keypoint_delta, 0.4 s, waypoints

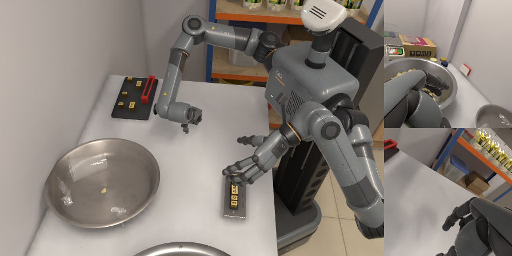R 2 1010 952, 2 100 6, 43 -6 90, 24, tips 17 19 124, 26 74 125, 6 44 75, -13 40 66. L 124 692 540, -72 62 30, 35 -6 94, 96, tips 17 13 122, 29 -106 123, 6 -107 125, -18 -107 121. Base. Camera 1109, 1 73 68, 100 -1 0

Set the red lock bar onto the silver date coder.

R450501586513499490474499508t500500500i499500500m500500500r500500500 L500500500
